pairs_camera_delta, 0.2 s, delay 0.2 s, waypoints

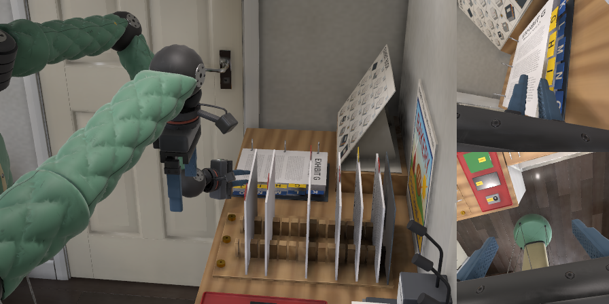R -77 59 1191, 2 89 45, -15 45 -88, 110. L 51 75 2055, 76 -4 65, -4 99 10, 16. Base. Camera 1081, -2 -89 -46

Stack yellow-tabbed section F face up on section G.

R: position x=+0 y=+0 z=+0 rotation rx=+0.0 ry=+0.0 rz=-0.1 | L: position x=-10 y=-32 z=-23 rotation rx=-10.0 ry=-1.4 rz=+1.1
